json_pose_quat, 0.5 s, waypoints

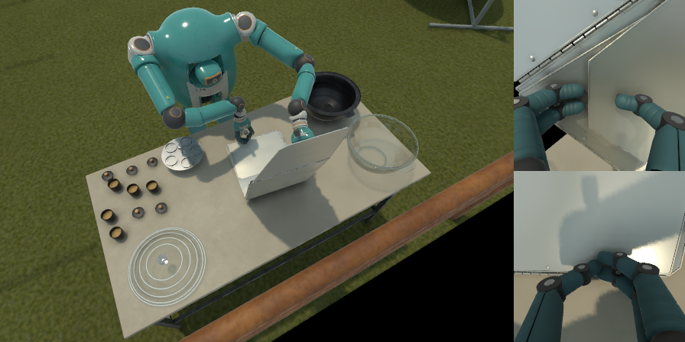R 343 96 21, 17 7 -98, -3 -100 -8, 0, tips 0 -6 142, 12 6 144, -12 3 142. L 738 197 276, 89 -23 -38, -41 -78 -48, 36, tips 0 27 129, 12 -26 130, -12 -26 131. Base. Camera 1191 -214 1185, -48 21 -85, 41 91 0
{"right": {"position": [0.343, 0.096, 0.021], "rotation": [0.038, -0.996, 0.019, -0.084], "gripper": 0.000, "thumb": [0.000, -0.006, 0.142], "index": [0.012, 0.006, 0.144], "middle": [-0.012, 0.003, 0.142]}, "left": {"position": [0.738, 0.197, 0.276], "rotation": [0.080, -0.766, 0.324, -0.550], "gripper": 0.036, "thumb": [0.000, 0.027, 0.129], "index": [0.012, -0.026, 0.130], "middle": [-0.012, -0.026, 0.131]}, "base": [0.000, 0.000, 0.000]}

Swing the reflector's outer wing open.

{"right": {"position": [0.341, 0.091, 0.010], "rotation": [0.030, -0.996, 0.018, -0.082], "thumb": [0.000, -0.006, 0.143], "middle": [-0.012, 0.008, 0.144]}, "left": {"position": [0.737, 0.185, 0.268], "rotation": [0.080, -0.766, 0.323, -0.550], "index": [0.012, -0.027, 0.131], "middle": [-0.012, -0.027, 0.131]}}
